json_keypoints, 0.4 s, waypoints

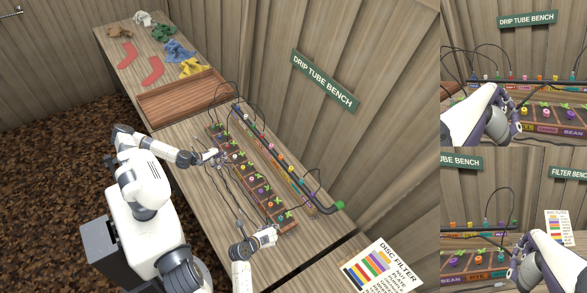R 488 -133 993, 50 46 -74, 85 -41 32, 1, tips 17 35 106, 18 56 108, 7 45 62, -10 42 56, -22 42 51. L 479 253 994, 51 -44 -74, -84 -43 -32, 2, tips 19 -34 107, 18 -57 108, 6 -45 63, -10 -42 56, -22 -42 51. Base. Camera 81 -449 2204, 28 53 -80, 88 -48 -1
{"right": {"points": [428.0, -187.8, 1082.0, 478.9, -128.7, 990.1, 496.4, -137.1, 996.7], "thumb": [17.0, 34.9, 105.6], "index": [18.4, 56.4, 108.1], "middle": [6.5, 44.5, 62.4], "ring": [-9.8, 42.3, 56.3], "little": [-21.9, 41.6, 50.9]}, "left": {"points": [418.1, 306.4, 1082.9, 470.0, 248.5, 990.9, 488.6, 258.1, 998.0], "thumb": [18.8, -33.8, 106.9], "index": [18.4, -56.6, 107.9], "middle": [6.4, -45.3, 62.6], "ring": [-10.5, -42.2, 55.9], "little": [-22.0, -42.0, 50.5]}, "base": [0.0, 0.0, 0.000]}

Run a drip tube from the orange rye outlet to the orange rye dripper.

{"right": {"points": [415.8, -167.6, 1080.7, 484.0, -93.8, 1014.3, 499.1, -106.0, 1019.3], "thumb": [19.0, 47.0, 99.5], "index": [21.7, 42.8, 99.7], "middle": [6.5, 44.5, 62.3], "ring": [-10.0, 41.6, 56.6], "little": [-21.5, 41.7, 50.8]}, "left": {"points": [408.5, 278.3, 1082.9, 478.6, 206.3, 1016.5, 493.3, 218.9, 1021.4], "thumb": [19.3, -47.1, 98.8], "index": [21.7, -44.0, 100.6], "middle": [6.4, -45.4, 62.7], "ring": [-10.7, -42.4, 55.7], "little": [-21.3, -41.2, 51.1]}, "base": [0.0, -0.2, 0.000]}
